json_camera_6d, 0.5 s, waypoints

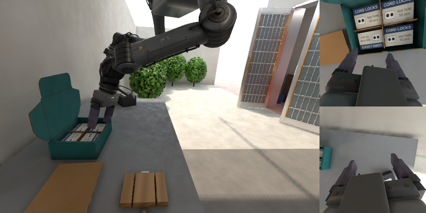R -364 -254 969, -52 85 8, -37 -31 87, 94. L -229 59 569, -31 93 19, 26 -11 96, 78. Base. Camera 362, 5 -95 -32
{"right": {"position": [-0.364, -0.254, 0.969], "rotation": [-0.765, -0.430, -0.480, -0.374, -0.310, 0.874], "gripper": 0.094}, "left": {"position": [-0.229, 0.059, 0.569], "rotation": [-0.914, -0.348, 0.208, 0.260, -0.108, 0.960], "gripper": 0.078}, "base": [0.000, 0.000, 0.000]}

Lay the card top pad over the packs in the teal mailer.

{"right": {"position": [-0.364, -0.254, 0.969], "rotation": [-0.765, -0.430, -0.480, -0.373, -0.312, 0.874], "gripper": 0.094}, "left": {"position": [-0.165, 0.093, 0.463], "rotation": [-0.622, -0.459, 0.635, 0.582, 0.273, 0.766], "gripper": 0.045}, "base": [0.000, 0.000, 0.000]}
